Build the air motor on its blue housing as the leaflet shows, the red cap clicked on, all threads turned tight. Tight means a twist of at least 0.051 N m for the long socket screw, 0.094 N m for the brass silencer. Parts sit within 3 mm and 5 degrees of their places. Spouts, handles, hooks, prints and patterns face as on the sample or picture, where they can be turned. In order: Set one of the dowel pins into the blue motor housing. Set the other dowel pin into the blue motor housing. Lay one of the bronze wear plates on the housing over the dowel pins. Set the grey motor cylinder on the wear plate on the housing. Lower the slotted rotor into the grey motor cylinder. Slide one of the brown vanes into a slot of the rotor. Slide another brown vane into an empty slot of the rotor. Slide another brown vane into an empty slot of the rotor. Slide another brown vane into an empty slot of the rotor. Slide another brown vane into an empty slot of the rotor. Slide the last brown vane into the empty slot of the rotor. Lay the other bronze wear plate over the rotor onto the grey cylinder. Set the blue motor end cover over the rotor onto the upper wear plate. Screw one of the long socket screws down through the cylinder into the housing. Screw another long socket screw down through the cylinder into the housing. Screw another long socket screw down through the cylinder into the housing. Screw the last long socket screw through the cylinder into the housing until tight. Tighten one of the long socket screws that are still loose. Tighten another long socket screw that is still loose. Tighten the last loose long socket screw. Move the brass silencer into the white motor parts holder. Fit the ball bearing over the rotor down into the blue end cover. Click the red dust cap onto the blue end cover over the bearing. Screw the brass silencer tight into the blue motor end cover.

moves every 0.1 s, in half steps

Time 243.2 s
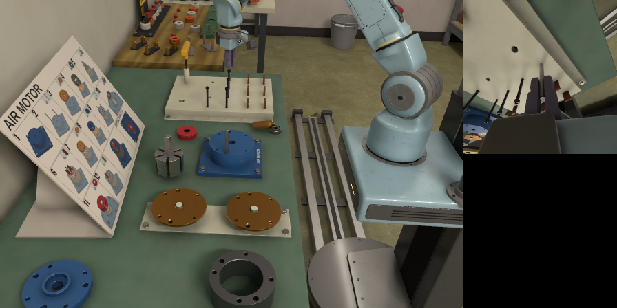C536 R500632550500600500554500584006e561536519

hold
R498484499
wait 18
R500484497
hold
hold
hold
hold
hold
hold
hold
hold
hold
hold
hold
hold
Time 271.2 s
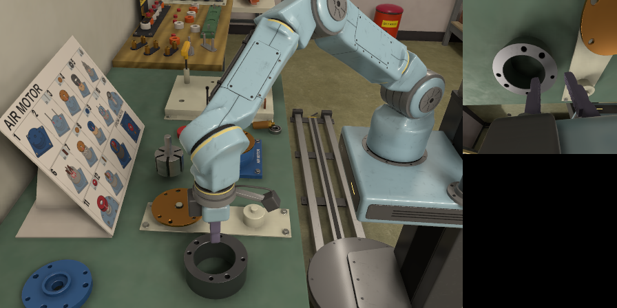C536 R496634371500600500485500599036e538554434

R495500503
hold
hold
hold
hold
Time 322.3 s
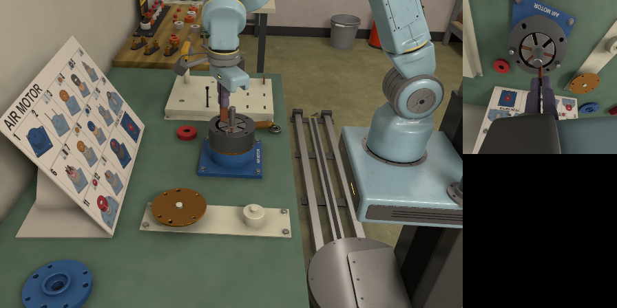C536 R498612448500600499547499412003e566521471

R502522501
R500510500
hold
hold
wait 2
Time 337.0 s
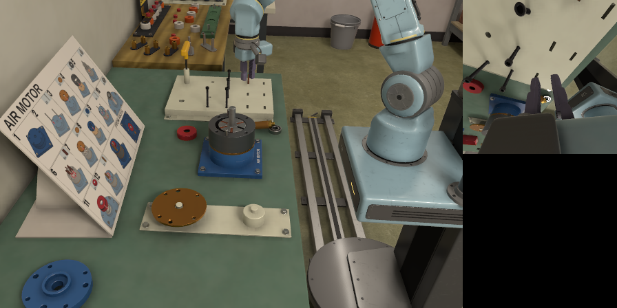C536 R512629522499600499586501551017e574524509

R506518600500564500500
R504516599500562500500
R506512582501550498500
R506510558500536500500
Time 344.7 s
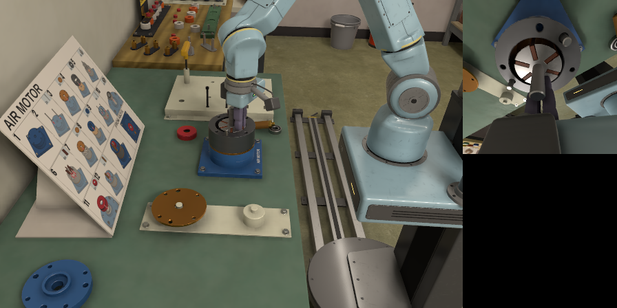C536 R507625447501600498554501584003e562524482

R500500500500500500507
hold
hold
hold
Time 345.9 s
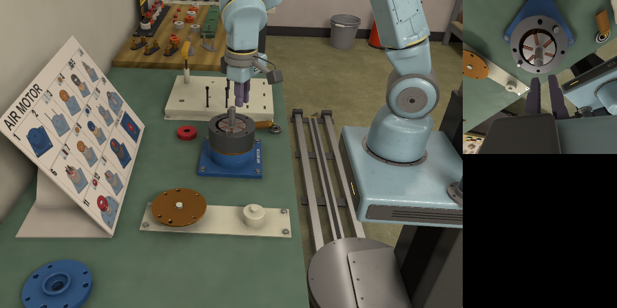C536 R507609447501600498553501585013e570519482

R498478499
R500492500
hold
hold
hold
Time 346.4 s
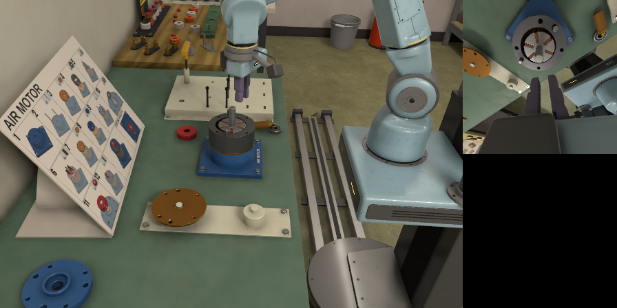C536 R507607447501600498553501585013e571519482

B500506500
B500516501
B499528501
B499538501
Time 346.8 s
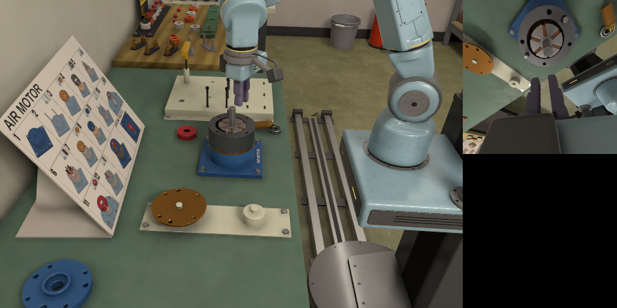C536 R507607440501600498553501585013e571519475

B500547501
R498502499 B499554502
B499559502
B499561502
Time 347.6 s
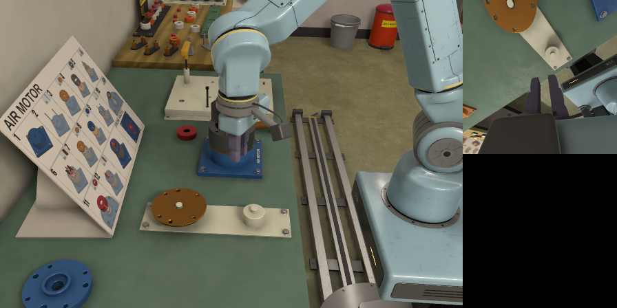C536 R505607389501600499552501585013e568519425

B500546501
B500537501
B500527501
B500516501
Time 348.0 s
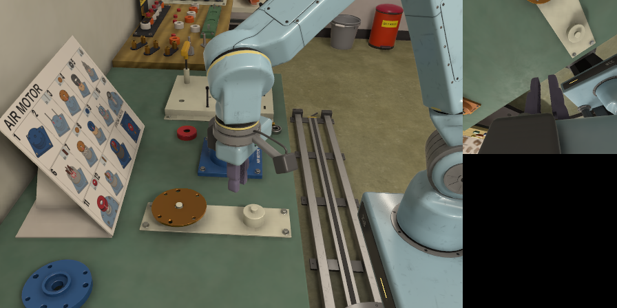C536 R504607371501600499552501585013e567519407

hold
hold
hold
hold
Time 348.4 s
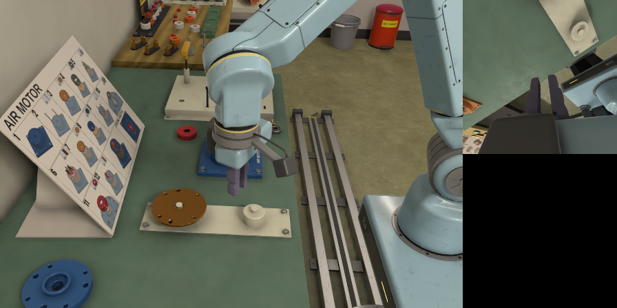C536 R504607370501600498552501585013e567519406

hold
hold
R490516505515492497509
R482532511531484495500
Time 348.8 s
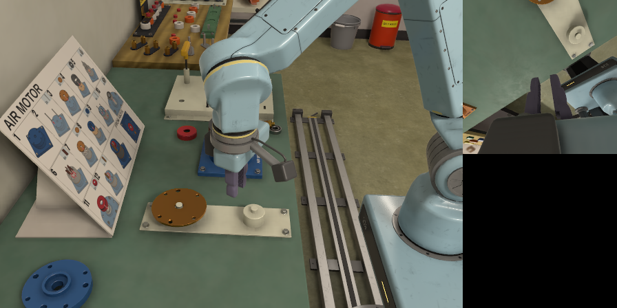C536 R503609371502600506548494587020e565520405

R477542512541482493500
R477542514545480494500
R474542515545478494500
R474542515545478494500
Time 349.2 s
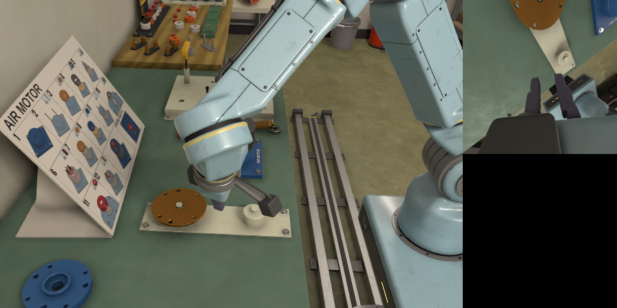C536 R497619374503592539533463586022e553527397

R475540513545480494500
R474540512545480494500
R473540513546478492500
R474538512545478494500
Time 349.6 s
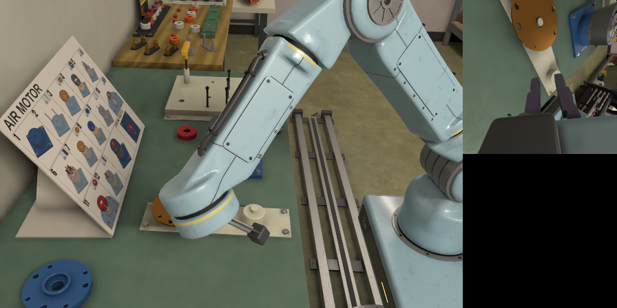C536 R492628377499574568518433573022e542536384

R474538512545478494500
R474538512545480494500
R472538511543480493500e464562440
R472538511543478493500e470566440
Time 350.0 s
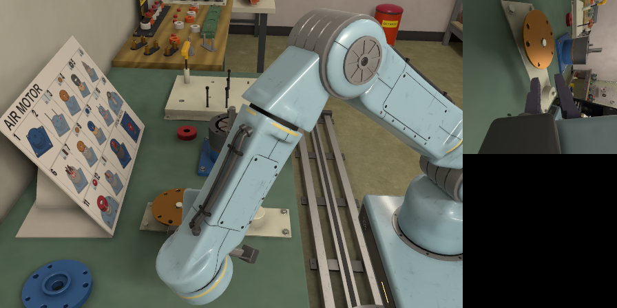C536 R486636380490547587503412548022e534549370

R474534509542480494500e477562441
R478530504538482496500
R483522504527488497500
R490514502515492497500
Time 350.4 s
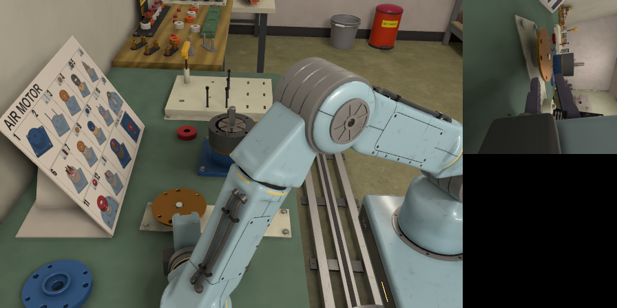C536 R481642381481525595496403525022e530561359

R496506502507496498500
hold
hold
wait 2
R497504513
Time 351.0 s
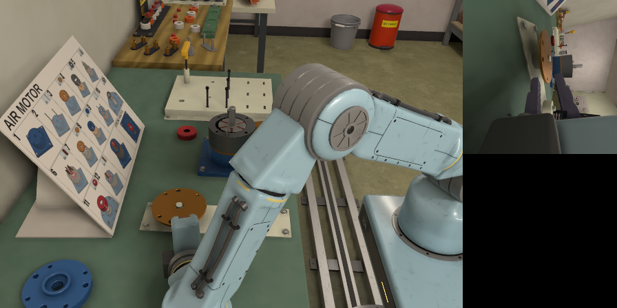C536 R481643381480524595495403523022e529563357

R495506524
R495506530
R495506527
R496504523
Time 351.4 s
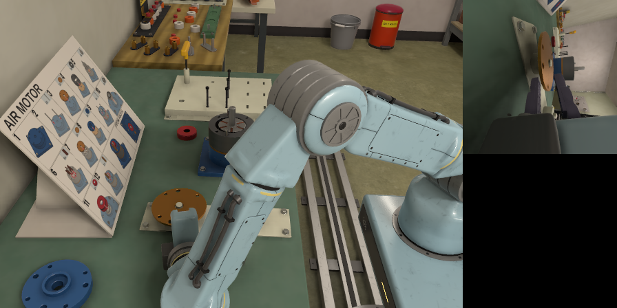C536 R480644387480524595495403523022e528563361

R497502516
R499500507
R499500502
hold
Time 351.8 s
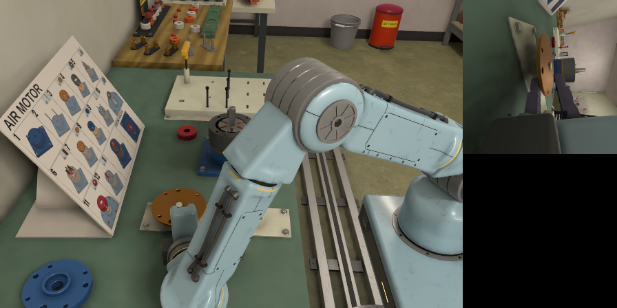C536 R479644389480524595495403523022e527563362

R500500500502500501478
hold
hold
hold
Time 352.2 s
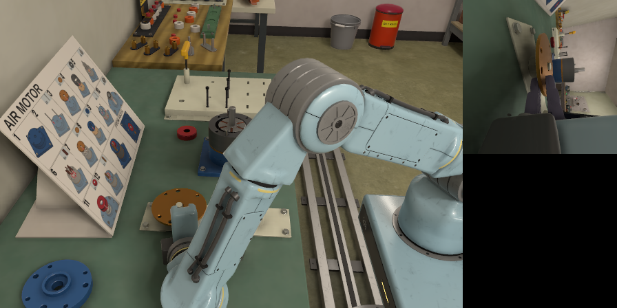C536 R479644389479523595496403522009e527563361

hold
R500502500498500499500
hold
hold
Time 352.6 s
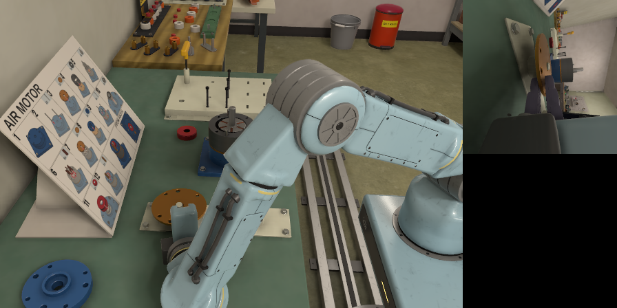C536 R479643389479521596496402521008e528563361

hold
R500492500
R499480502
R499468502
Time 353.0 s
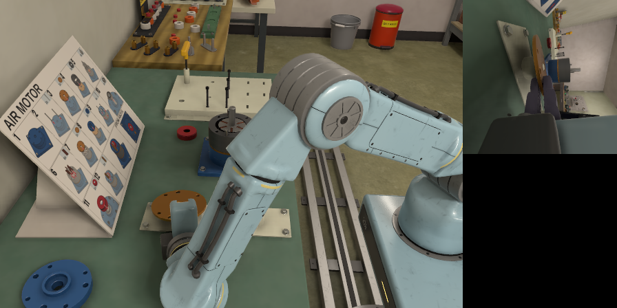C536 R479640390479521596496402521005e529561361

R500460500
R503442503
R505430510e528450519
R515434532504500501500e529450528
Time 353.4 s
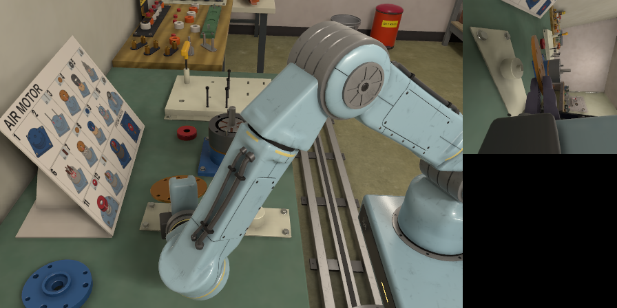C536 R480627391479523595495403523005e534552364

R528444559509500502500
R538454575510500504500
R540460582511500502500
R543462585511500502500
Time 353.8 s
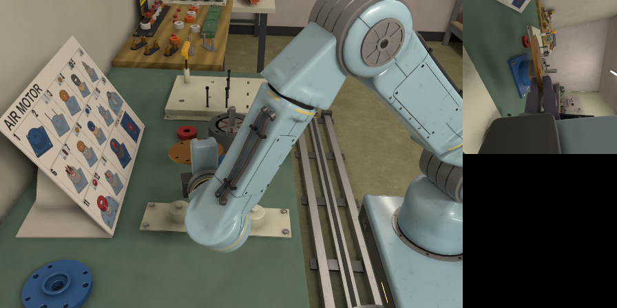C536 R488618408479516596497401516005e540542372

R543462585511500502500
R543460585513502503500
R543460585513502503500
R543462585511500502500
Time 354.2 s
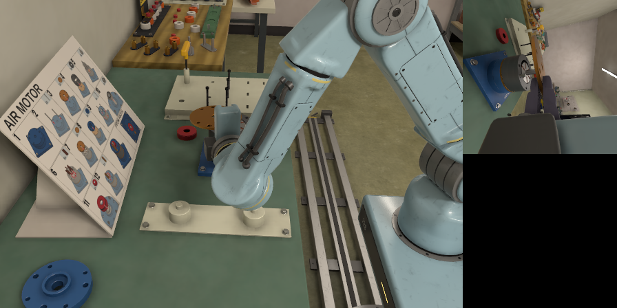C536 R497609427479508597499400508005e546534379

R543464582511500502500
R536482568510500504500
R526504552509500502500e489504525
R517520533
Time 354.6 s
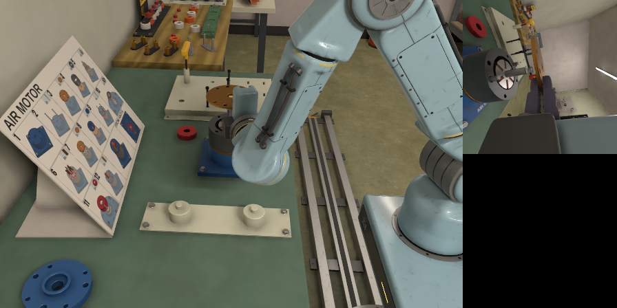C536 R504607441478501598501400501005e548531386

R508530515
R503526503
R500518500
R500508500
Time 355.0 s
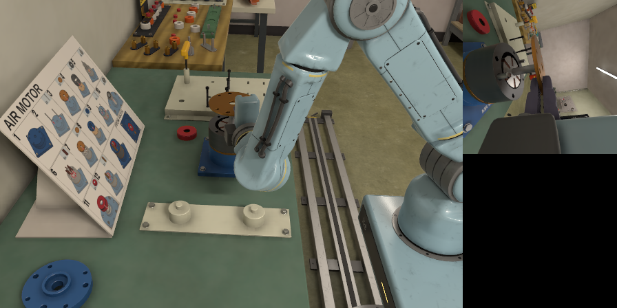C536 R505612442478501598500400501005e543535387

R500502500503500500500
R500498500
hold
hold
hold
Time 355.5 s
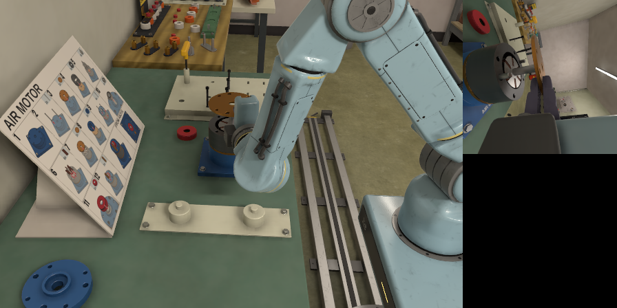C536 R505613442478501598500400501005e543535386

R500504500503502503500
R500510500
R500514500
R500510500
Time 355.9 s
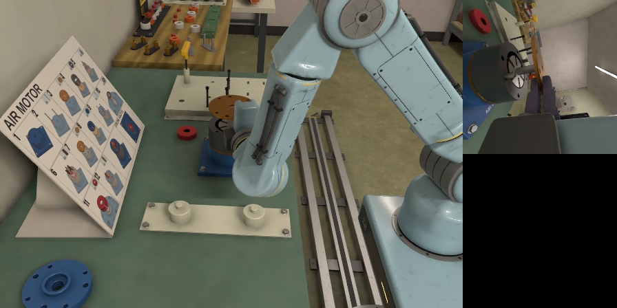C536 R505615442479500598501400500005e541537386

R500504500
hold
hold
R500514500
R500528500
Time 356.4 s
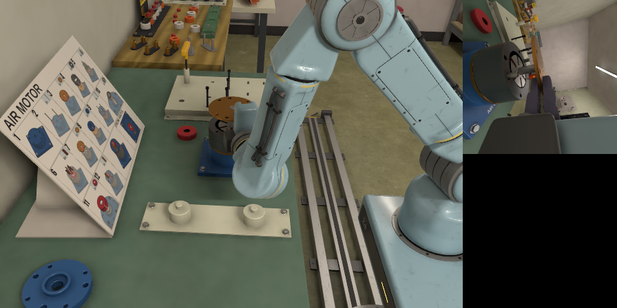C536 R505616442479500598501400500005e539539386

R500530500
R500524500498500499500
R500514500494500498500
R500504500489500498500
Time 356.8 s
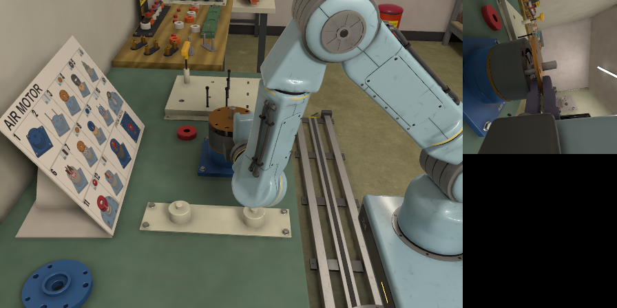C536 R505622442479502598500400502005e536542386

R501500498489500498500
R500500500489500498500
R500500500
hold
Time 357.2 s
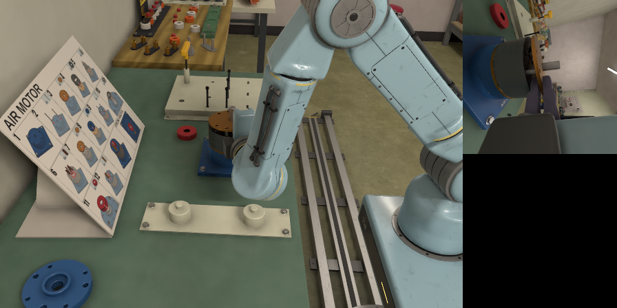C536 R505622442479511597499401511005e539538389

hold
R500498500500500500512
hold
hold
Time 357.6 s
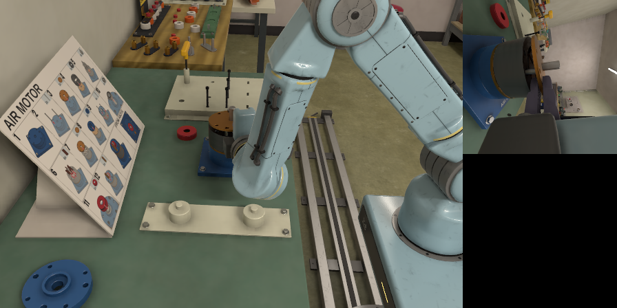C536 R505622442479512597499401512005e539538389

hold
hold
hold
R500500500498500499500
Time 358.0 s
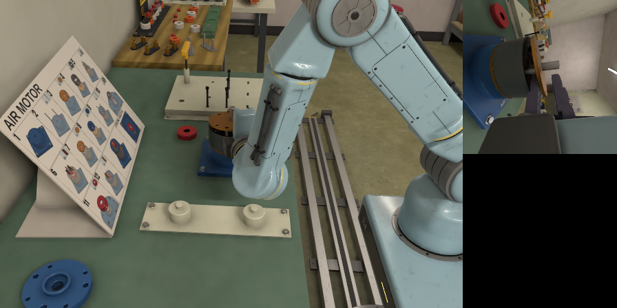C536 R505622442479511597499401511018e539538389

R501502498487500497500
R501502496474500493500
R502500494468500494500
R501500493466500494500
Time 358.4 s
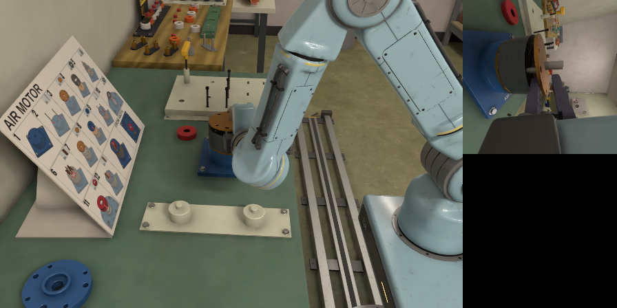C536 R505623441480528594495404527018e545532394

R501500493466500494500
R501500493467500492500
R499500492470500492500
R501500493473500495500
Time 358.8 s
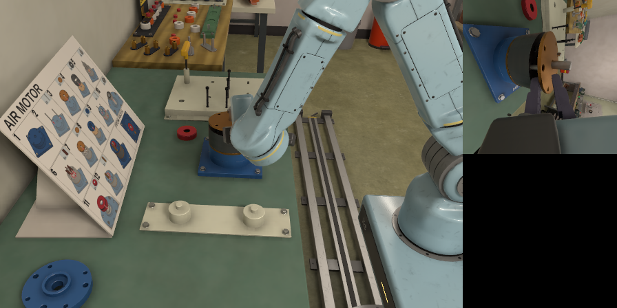C536 R505623439482551584490414550018e554526400

R501504493483500498500
R501508493
R501510493
R502506491
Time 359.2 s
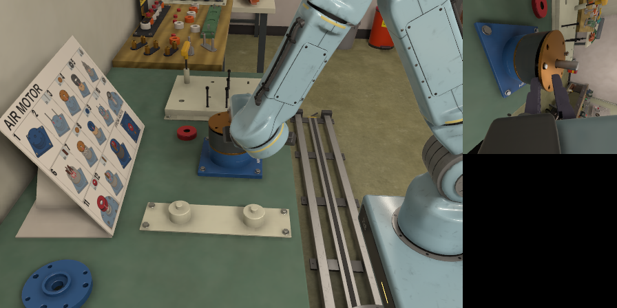C536 R505624438483558580489418557018e556525402

R503500487
R504494480
R506486478
R504482480
